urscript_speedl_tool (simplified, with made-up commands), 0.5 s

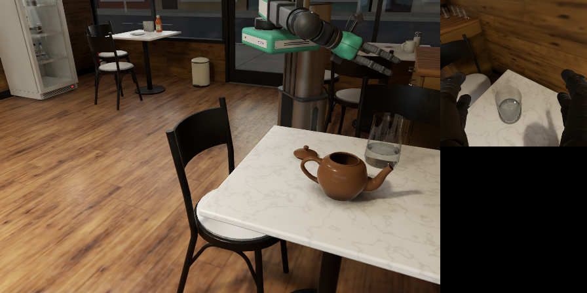R 456 220 1027, 89 43 14, 15 -1 -99, 126, tips 18 -74 147, 18 74 147, -18 74 147, -18 -74 147. Camera 1332, -1 43 90, 100 2 0

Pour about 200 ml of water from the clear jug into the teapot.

speedl(in_tool([0.001, -0.001, 0.010, 0.00, 0.01, 0.02]), a=5)
rq_move(0)
set_thumb([0.000, 0.000, 0.000])
set_index([0.000, 0.000, 0.000])
set_middle([0.000, 0.000, 0.000])
set_ring([0.000, 0.000, 0.000])
